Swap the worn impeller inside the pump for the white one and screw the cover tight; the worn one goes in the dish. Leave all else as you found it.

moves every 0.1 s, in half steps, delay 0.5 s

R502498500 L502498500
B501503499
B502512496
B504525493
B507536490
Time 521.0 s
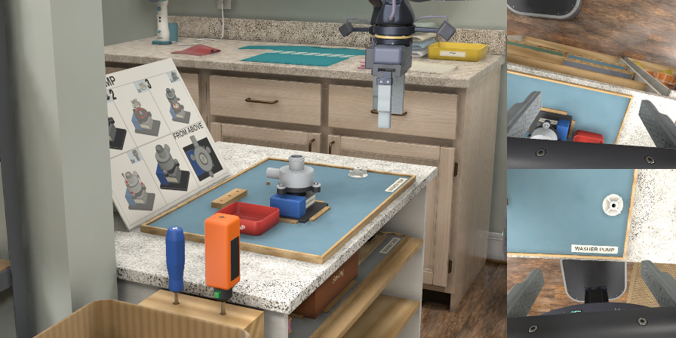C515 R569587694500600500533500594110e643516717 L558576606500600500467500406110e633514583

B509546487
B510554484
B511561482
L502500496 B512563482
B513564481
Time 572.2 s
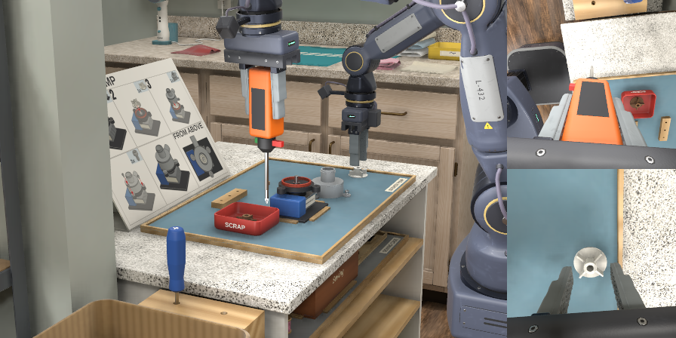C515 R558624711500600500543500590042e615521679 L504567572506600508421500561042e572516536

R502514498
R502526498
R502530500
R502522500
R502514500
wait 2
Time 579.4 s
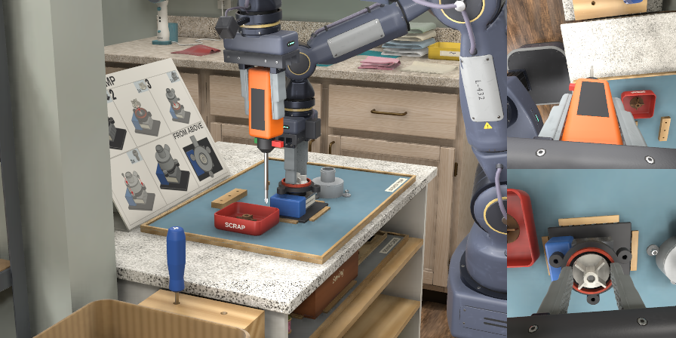C515 R520615648500600500543500590042e593526651 L504567572506600508421500561042e572516536

R535478551500478500514
R550490577500472500500
R557496588500470500500
R559504592500470500500
R556512586500472500500
R540524561500480500500
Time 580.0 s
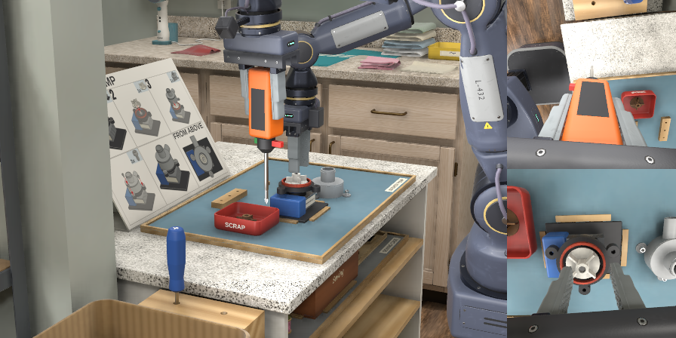C515 R522610652500600500538500593042e595524653 L504567572506600508421500561042e572516536

R521530531500488500500
R510520512
hold
hold
hold
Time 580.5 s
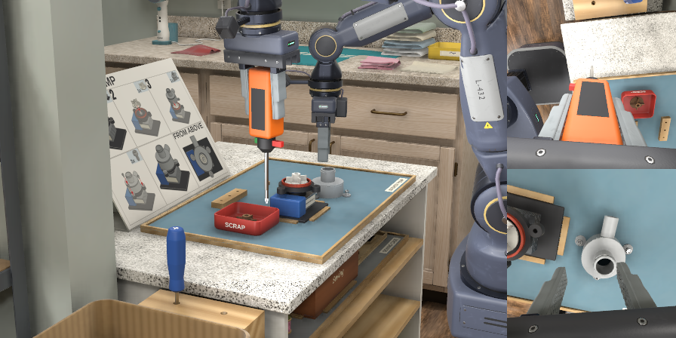C515 R537612675499600499511501599056e608520667 L504567572506600508421500561042e572516536

R502518500
R502536500
R502538500
R502530500
R502516500500500500500
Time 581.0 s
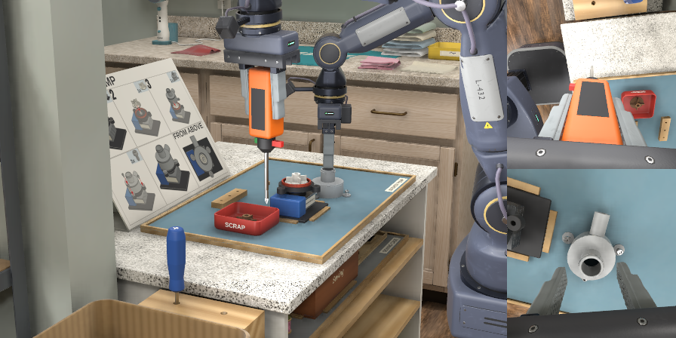C515 R538615677500600500509500600056e608520668 L504567572506600508421500561042e572516536

hold
hold
R502498500500500500460
R502498500500500500460
R502498500500500500460
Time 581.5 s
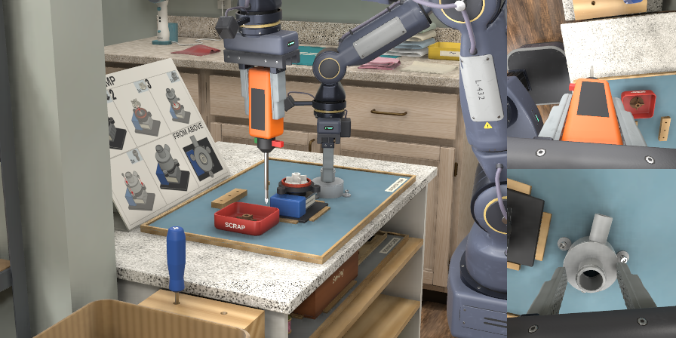C515 R538623677500600500509500600056e605522668 L504567572506600508421500561042e572516536

R502500500500500500460
R502500500500500500464
hold
hold
hold
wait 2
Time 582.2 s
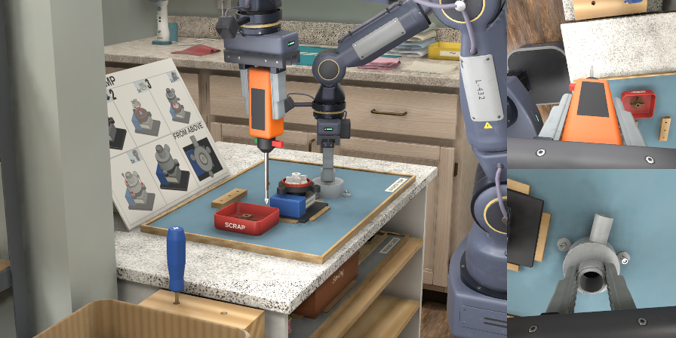C515 R538623677500600500509500600029e604522668 L504567572506600508421500561042e572516536

R502468500
R502434500
R500410498
R498410492
R489422480
R481446465500502500500
R466472443500504500500
R456488427500506500500
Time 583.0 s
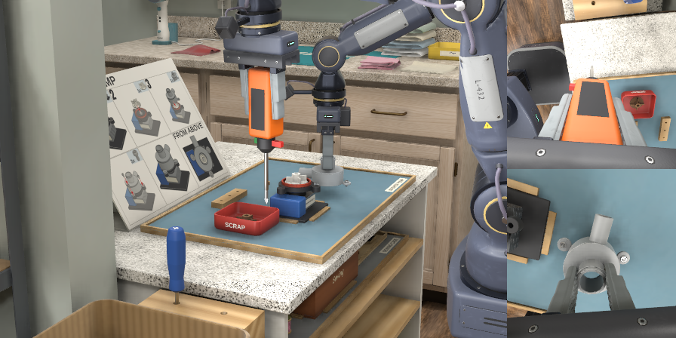C515 R538614677500600500509500600029e607521668 L504567572506600508421500561042e572516536

R450498417500506500500
R452502417500506500500
R458504427
R468502445498504502500e467516465
R483500470
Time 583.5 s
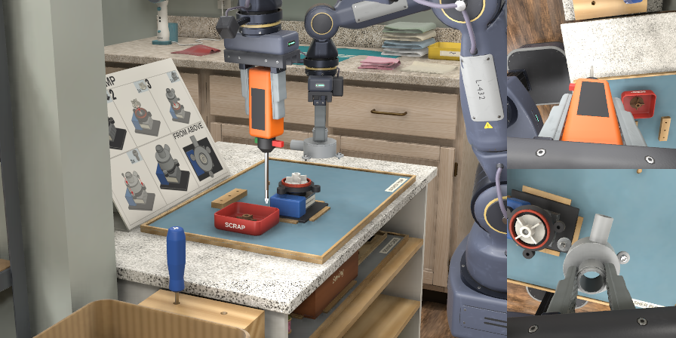C515 R532599667500600500511500599029e608519664 L504567572506600508421500561042e572516536

hold
R502498502500500500500
hold
hold
hold
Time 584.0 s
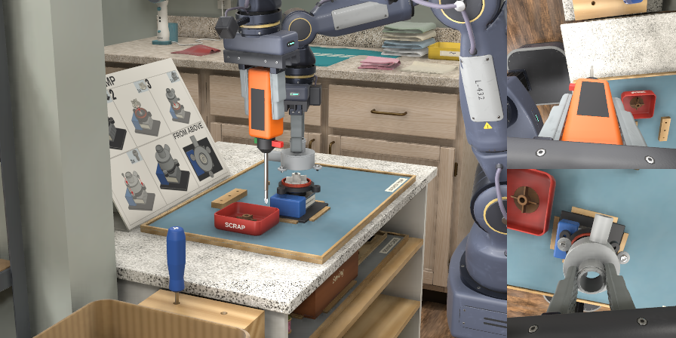C515 R520600649500600499516500599029e597524654 L504567572506600508421500561042e572516536

R504514500
R504528500
R504534500
R502528502
R504522502
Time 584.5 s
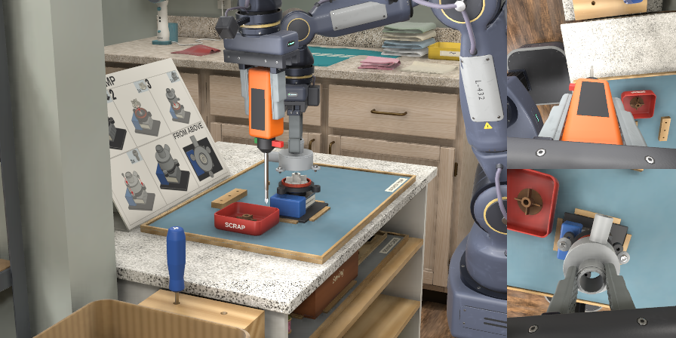C515 R520600648500600500516500599029e596524653 L504567572506600508421500561042e572516536

R504518500
R502510500
hold
hold
hold
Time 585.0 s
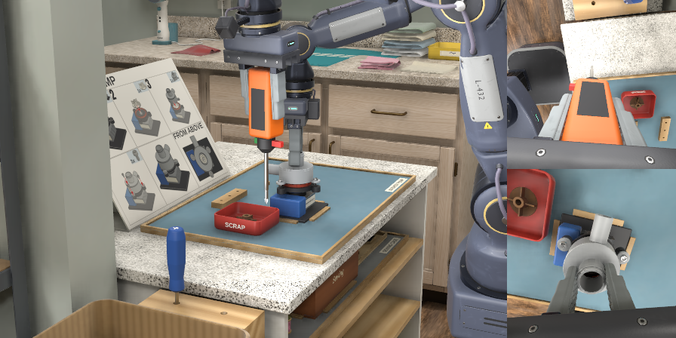C515 R520607648500600500516500599029e595525653 L504567572506600508421500561042e572516536

R504504500500500500527
hold
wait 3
R502498502
hold
hold
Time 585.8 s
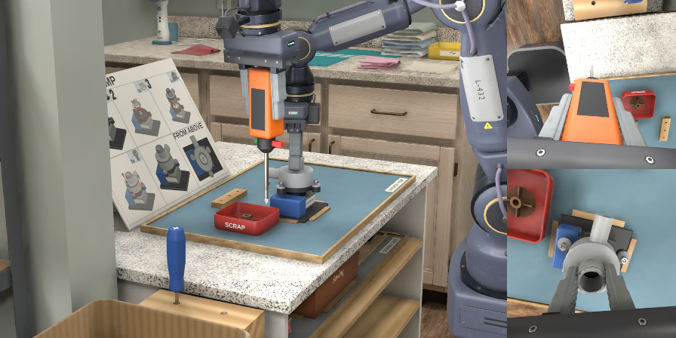C515 R520608648500600500516500599029e594525653 L504567572506600508421500561042e572516536

hold
hold
R502468500
R504440502
R514434508
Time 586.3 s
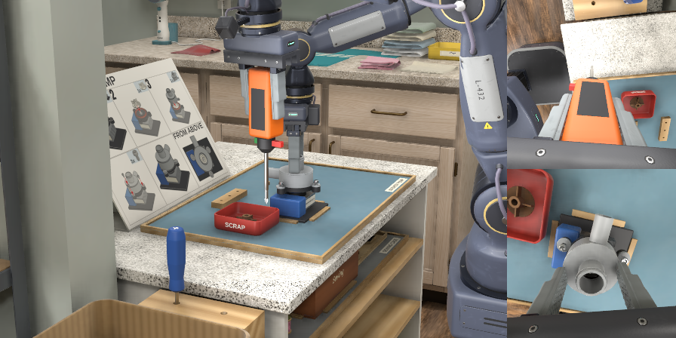C515 R520609648500600500516500599056e594525653 L504567572506600508421500561042e572516536

R527442519 L504496506
R547454537 L515498534500504500500
R565468550 L526498565500508500500
R578482560 L533500589500510500500
R582490564 L537500601500510500500
R584494564 L539502605500510500500
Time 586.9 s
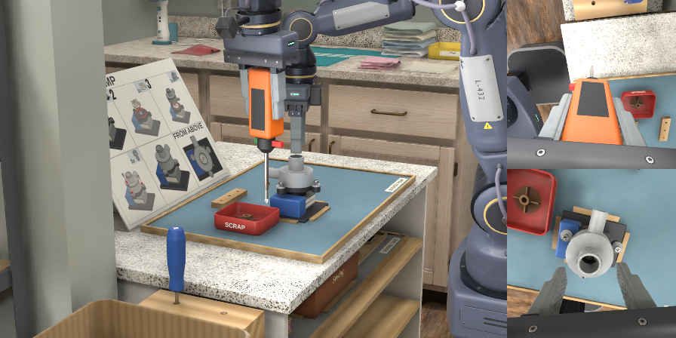C515 R521598649500600500516500599056e597523654 L504567572506600508421500561042e572516536

R584496562 L537500603500510500500
R584496562 L537502601500510500500
R580496562 L537502603502512500500
R570498552 L539502605502512500500
R551498539 L537500603500510500500
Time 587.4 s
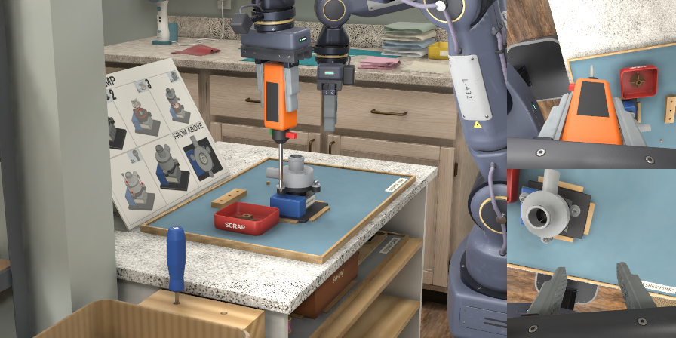C515 R540592663500600500516500599056e614516662 L511568592506600507425500567042e569516539

R531498521 L537500603500510500500
L537502599502510500500
L532508583502510500500
L526516565502508502500
L515526538
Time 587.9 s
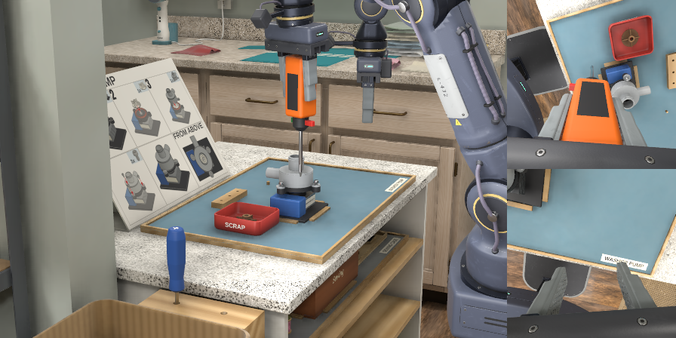C515 R560592678500600499516501599056e634513669 L521569620507600506433500574042e561517550

L506532514500502500500
L502522500
hold
L502498496
hold
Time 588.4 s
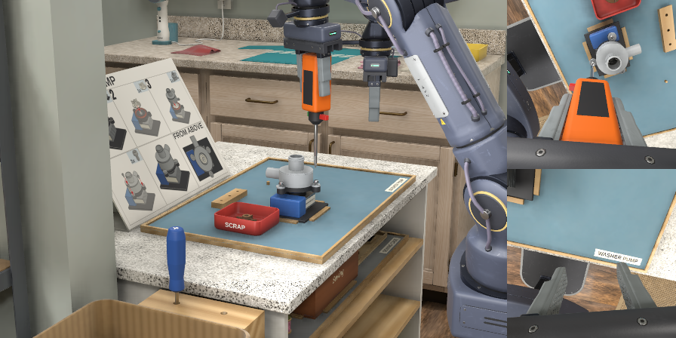C515 R562592680500600499516500599056e637513669 L529572642507600506439500579042e556521567

hold
hold
L500496498
R502498496 L500496496
hold
hold
